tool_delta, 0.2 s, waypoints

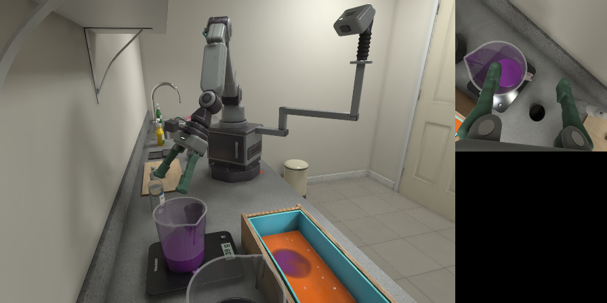R -145 260 558, -46 80 -39, -65 0 76, 100. Camera 459, -1 32 95, 100 2 0

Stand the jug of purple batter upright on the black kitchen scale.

R510499466500500500500
